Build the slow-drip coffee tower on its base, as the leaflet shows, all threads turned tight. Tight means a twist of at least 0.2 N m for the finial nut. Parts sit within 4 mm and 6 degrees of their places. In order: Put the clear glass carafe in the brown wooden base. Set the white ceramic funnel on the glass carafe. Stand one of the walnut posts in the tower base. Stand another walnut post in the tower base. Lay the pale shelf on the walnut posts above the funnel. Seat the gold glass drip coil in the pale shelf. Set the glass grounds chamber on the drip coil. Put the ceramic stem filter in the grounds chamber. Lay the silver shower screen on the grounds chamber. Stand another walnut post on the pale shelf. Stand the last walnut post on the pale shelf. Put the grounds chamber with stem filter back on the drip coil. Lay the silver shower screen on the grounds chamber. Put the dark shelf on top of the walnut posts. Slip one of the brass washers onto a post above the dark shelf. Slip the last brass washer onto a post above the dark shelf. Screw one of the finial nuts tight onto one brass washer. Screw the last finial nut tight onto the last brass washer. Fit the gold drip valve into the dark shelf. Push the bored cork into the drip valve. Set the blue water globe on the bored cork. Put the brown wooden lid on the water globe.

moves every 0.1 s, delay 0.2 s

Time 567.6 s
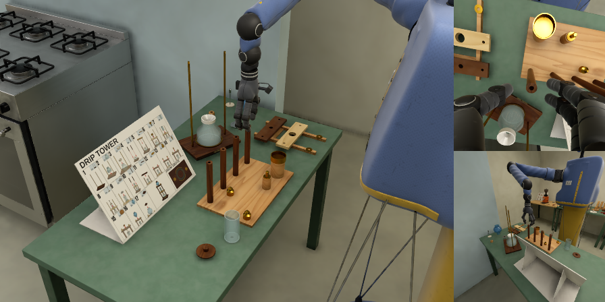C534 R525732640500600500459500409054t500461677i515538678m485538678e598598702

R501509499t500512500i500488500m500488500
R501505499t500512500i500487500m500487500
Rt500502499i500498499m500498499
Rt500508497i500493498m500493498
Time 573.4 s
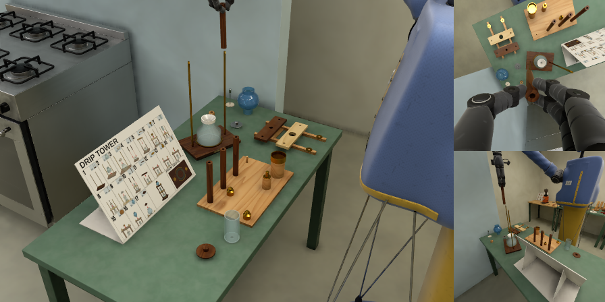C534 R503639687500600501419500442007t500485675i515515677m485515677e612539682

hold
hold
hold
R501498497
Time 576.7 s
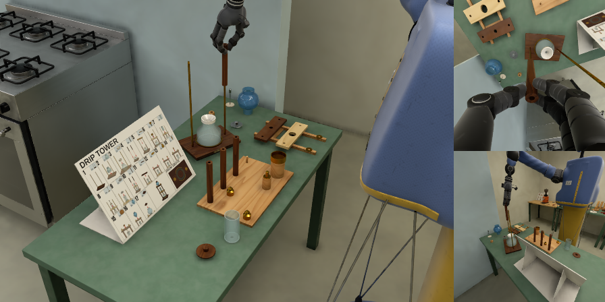C534 R505680685481596523419498442008t500485675i515515677m485515677e617560698

R502548497512500509500
R502548498508500506500e484528504
R502548499e484527503
R501548499e484529503
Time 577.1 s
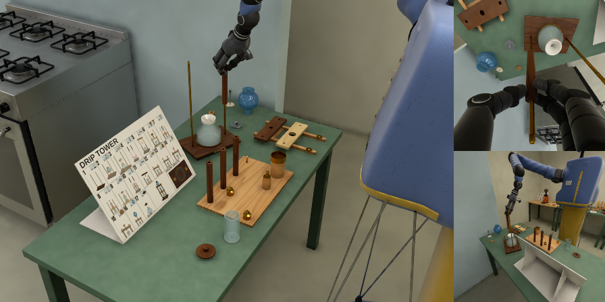C534 R505701685470587538419497442009t500485675i515516678m485516678e613573702

R501547499
R502545499e495543509
R502540499e502553512
R502530499e506548511
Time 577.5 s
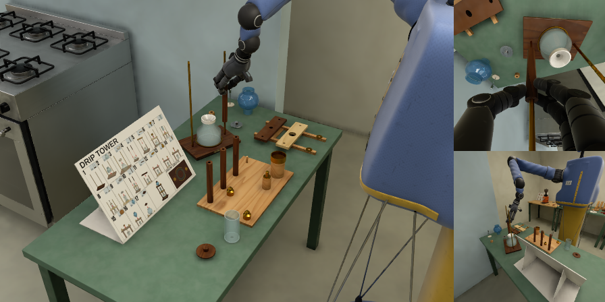C534 R505722685469586540418497442009t500485675i515516678m485516678e606584702

R501520499e509539509
R501513499e506529506
R501510499e505521504
R501505498e504515503
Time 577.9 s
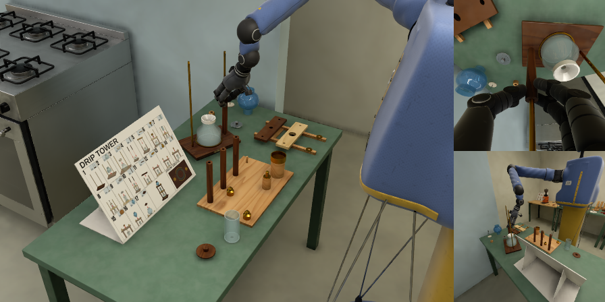C534 R505734685469586540418497442009t500485675i515517678m485516678e607602706

Re501507501
hold
hold
R500499499500500500500
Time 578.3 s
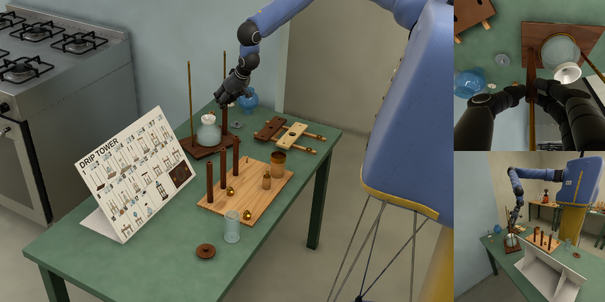C534 R505735685468586540418497442009t500485675i515516677m485516678e608607707

hold
Ri500487496m500486494
hold
R500498499500500500500
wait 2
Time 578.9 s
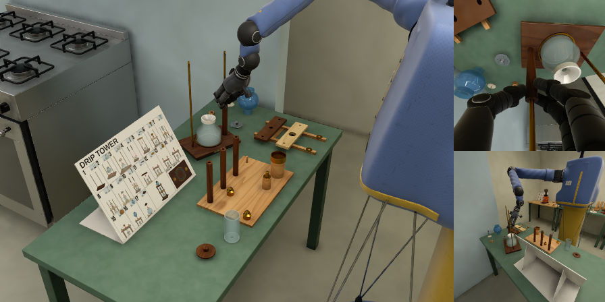C534 R505735685468586540418496442009t500485675i515516678m485516678e608607707

hold
Rt500513494i500488496
R501500498501500500500t500506497i500494498m500493497
R502501499t500499500i500501500m500501500
R502501499502500500500t500499500i500502500m500502500
Rt500498500i500503500m500503500
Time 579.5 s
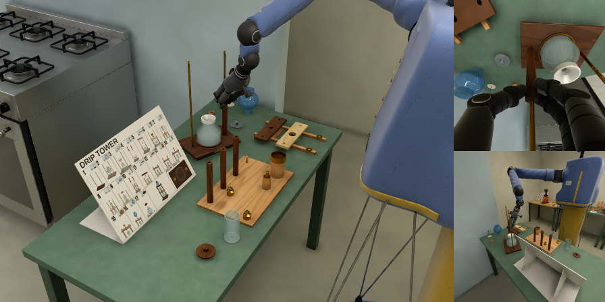C534 R505735685468586539418496442009t500485675i515516678m485516678e608607707

Rt500496500i500504500m500503500
Rt500490500i500509500m500508499
Rt500482501i500518500m500517499
Rt500484501i500515500m500516499
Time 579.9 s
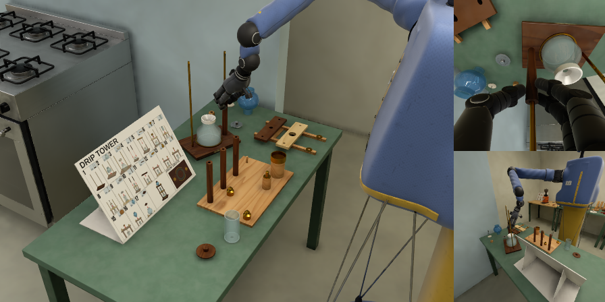C534 R505736685468586541418497442015t500482675i515519678m485520678e608608707

Rm500510500
Ri500503500
Rt500498500
hold
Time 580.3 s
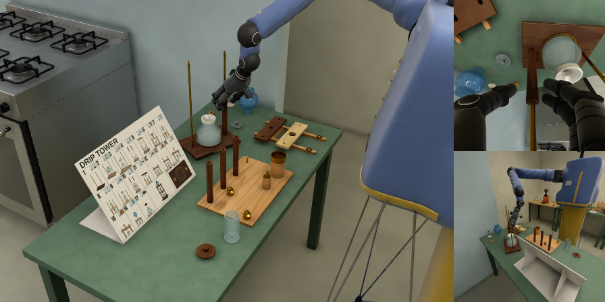C534 R505736685468586541418497442048t500465676i515535678m485536677e608608707

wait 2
R503493496
R506484492
R508477488499499500500
R509474486499499499500
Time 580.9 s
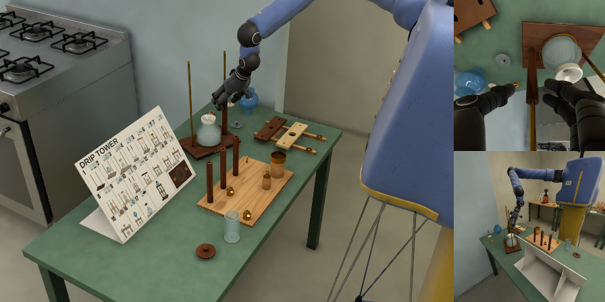C534 R506735685468586541418497442051t500463676i515536678m485536678e608607707

R509475479498498497500e502485499
R508480468495497495500e494486496
R505486457493495493500e490488495
R504494450491493491500e485495494
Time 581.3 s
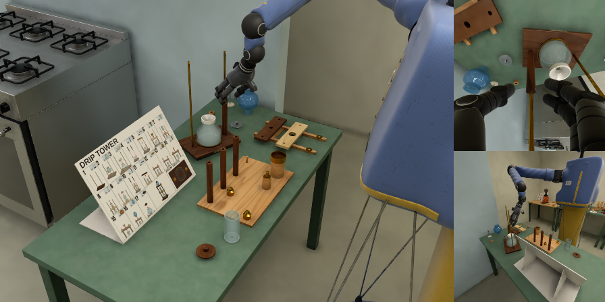C534 R509727680468586539419497441051t500463676i515536678m485536678e610602707

R503500446489492489500e480498492
R503504445489491488500e477501491
R503506445489490488500e474504489
R504507445489491487500e472506488
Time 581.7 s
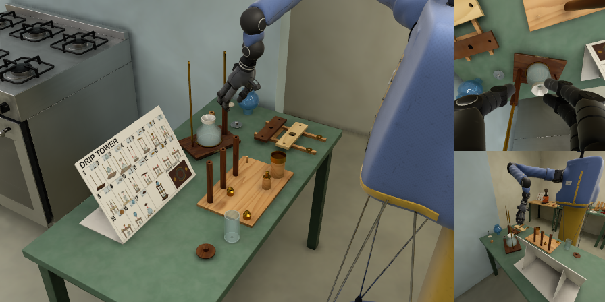C534 R512723659476594525425498433051t500463676i515536678m485536678e603598704

R504506445490491488500e470507486
R503505445491492489500e468507484
R502505453493494491500
R501508466495496493500
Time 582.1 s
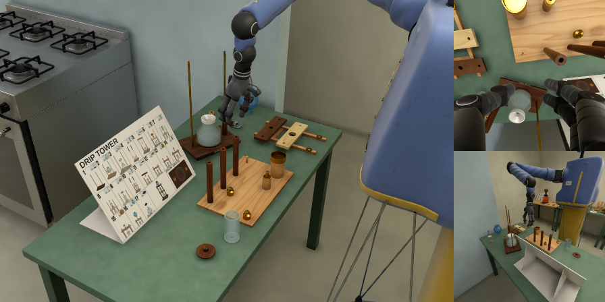C534 R514726636491599509435500424051t500463676i515536678m485536678e591599698

R500507480497497496500
R500503491
R501499497499500500500
hold
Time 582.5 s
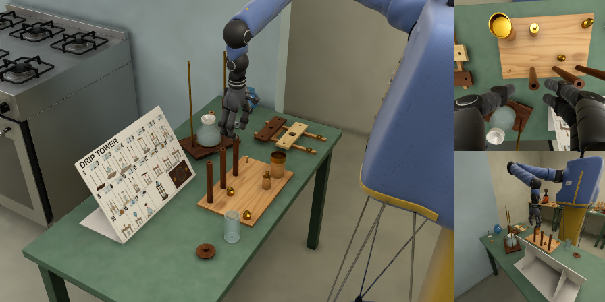C534 R514729621500600502441501419051t500463676i515536678m485536678e581602693

hold
R500501498t500509500i500491500m500491500
R500505497t500512500i500488500m500489500
R500509497499500500500t500512500i500488500m500489500
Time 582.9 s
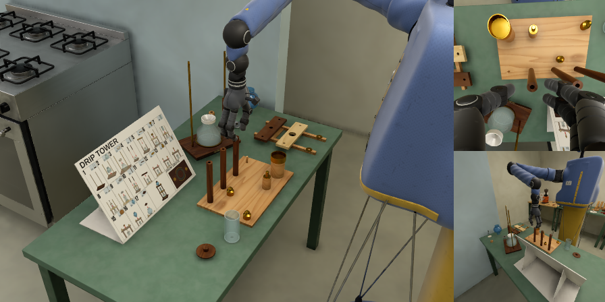C534 R514729621500600501441501419051t500463676i515536678m485536678e581602693

R500512498t500512500i500488500m500489500
R500512499t500512500i500488500m500489500
R500511499500500501500t500503500i500494500m500493500
R500509499t500505498i500495499m500496499e500505500
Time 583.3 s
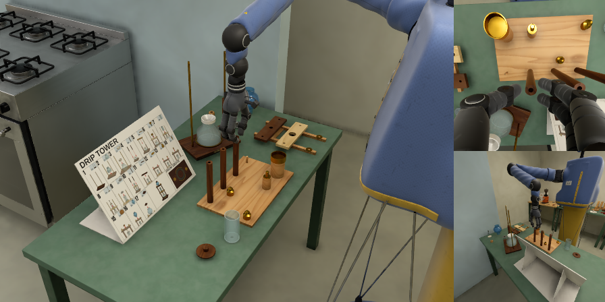C534 R514733620501600500441500419025t500476676i515523678m485524678e580605693

R501506498t500512495i500491497m500492497e500504500
R501502498t500520491i500486494m500486494e500503500
Ri500486494m500486495
Rt500517493i500485494m500486495
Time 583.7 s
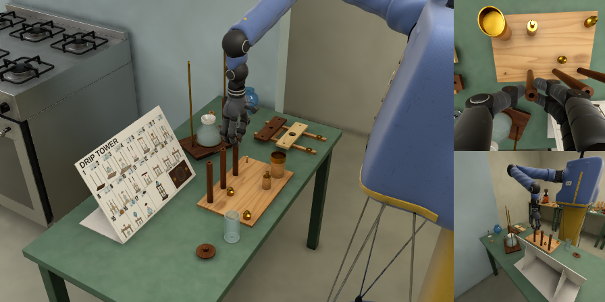C534 R514738620500600499441500419010t500484675i515516678m485517677e580607693

hold
hold
Rt500516493
hold
Rt500515493i500486494m500488495
hold
Rt500514494i500487495
hold
Rm500488496
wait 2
R500488499
R500476499
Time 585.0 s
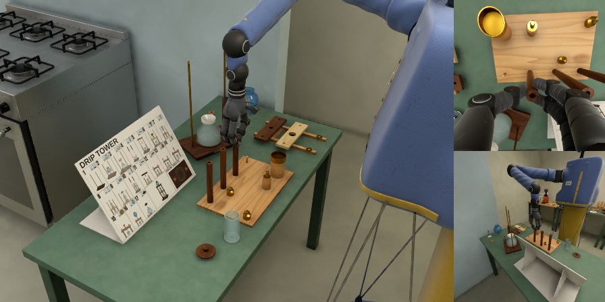C534 R514738620500600499441499419007t500486675i515515677m485516677e580607693

R499464499
R498457500e507476501
R494451503t500513494i500488495m500489495e507469499
R489448506
